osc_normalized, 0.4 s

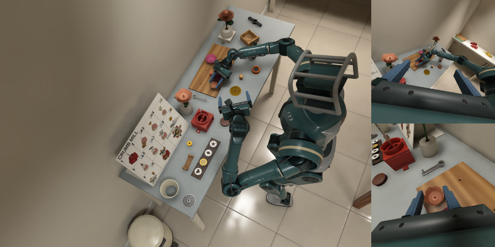R 569 -244 50, 40 66 -63, 86 -50 1, 48. L 374 45 439, 32 -87 -37, -92 -38 12, 110. Base. Camera 196 732 1635, 26 -38 -89, -94 -30 -15

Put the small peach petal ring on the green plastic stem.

[0.027, 0.054, 0.303, 0.003, 0.000, -0.023, 0.22, 0.000, 0.000, 0.000, 0.000, 0.000, 0.000, -1.00, 0.000, 0.000, 0.000]
